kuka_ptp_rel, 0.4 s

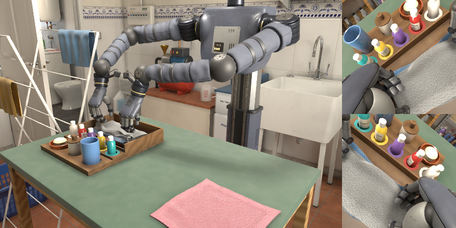R joints 66 73 -89 97 82 -50 22, 470 -385 83, -36 11 -93, 93 11 -34, 28, tips 15 25 125, 21 68 126, 4 68 125, -13 68 122, -28 71 110. L joints 68 -13 -92 63 55 -71 77, 477 -212 85, -35 -10 -93, -93 13 34, 28, tips 15 -25 124, 21 -68 125, 4 -69 126, -13 -68 122, -27 -71 109. Torso joints 809. Base. Camera 1237 634 507, -73 -61 -32, -64 77 -1

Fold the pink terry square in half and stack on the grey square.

R: PTP_REL {A1 -0.57, A2 -2.39, A3 0.13, A4 -3.31, A5 0.73, A6 0.11, A7 -1.19}
R: GRIP(28.5)
L: PTP_REL {A1 -0.72, A2 -1.32, A3 0.49, A4 -4.86, A5 0.92, A6 1.48, A7 -3.39}
L: GRIP(28.2)
